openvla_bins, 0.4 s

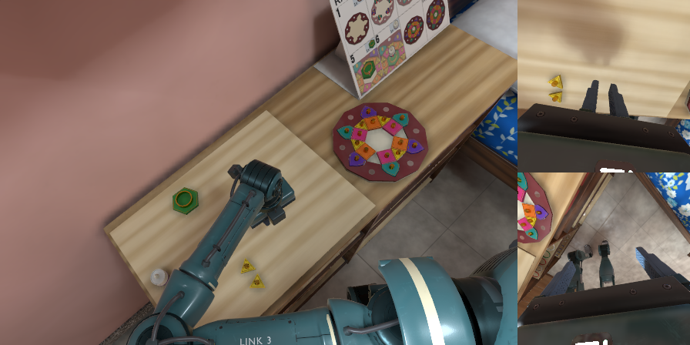R 592 -77 653, 11 44 89, 99 -10 -7, 110. L 29 103 796, 12 43 90, 83 -54 15, 20. Base. Camera 1668, -11 -44 -89

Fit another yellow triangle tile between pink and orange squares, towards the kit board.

128 128 128 128 128 128 255 90 182 110 126 124 123 46 128 128 128
